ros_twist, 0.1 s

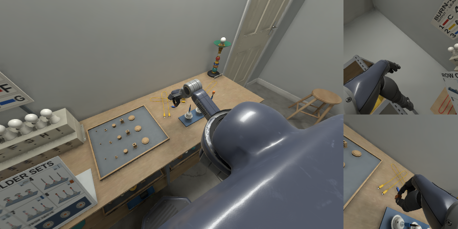R 482 -455 171, 4 -1 -100, 97 -25 4, 0, tips 14 37 124, 16 58 125, 7 45 63, -10 43 56, -22 42 50. L 398 457 393, 34 71 -62, -45 -46 -77, 96, tips 15 12 123, 21 -106 124, 4 -106 125, -13 -107 122, -28 -104 102. Base. Head -43 49. Camera 89 -54 719, 48 -45 -76, -68 -73 0

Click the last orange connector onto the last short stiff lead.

right_twist: {linear: {x: -0.125, y: -0.163, z: 0.065}, angular: {x: 0.00, y: -0.01, z: 0.16}}
right_gripper: {position: 0.000}
right_thumb: {thumb_x: 0.000, thumb_y: 0.000, thumb_z: 0.000}
right_index: {index_x: 0.000, index_y: 0.000, index_z: 0.000}
right_middle: {middle_x: 0.000, middle_y: 0.000, middle_z: 0.000}
right_ring: {ring_x: 0.000, ring_y: 0.000, ring_z: 0.000}
right_little: {little_x: 0.000, little_y: 0.000, little_z: 0.000}
left_twist: {linear: {x: 0.000, y: 0.000, z: 0.000}, angular: {x: 0.00, y: 0.00, z: 0.00}}
left_gripper: {position: 0.096}
left_thumb: {thumb_x: 0.000, thumb_y: 0.000, thumb_z: 0.000}
left_index: {index_x: 0.000, index_y: 0.000, index_z: 0.000}
left_middle: {middle_x: 0.000, middle_y: 0.000, middle_z: 0.000}
left_ring: {ring_x: 0.000, ring_y: 0.000, ring_z: 0.000}
left_little: {little_x: 0.000, little_y: 0.000, little_z: 0.000}
cmd_vel: {linear: {x: 0.000, y: 0.000}, angular: {z: 0.00}}
head: {pan: 0.00, tilt: 0.00}
